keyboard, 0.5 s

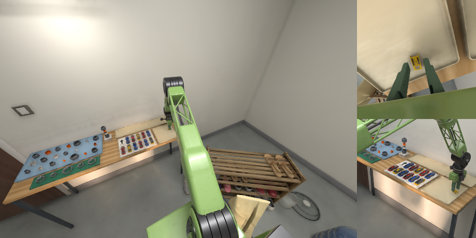R -103 908 1013, 0 100 1, -24 -1 97, 33. Base. Camera 931, 0 61 79, 100 0 0

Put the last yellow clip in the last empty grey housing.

> d1 f11 x18
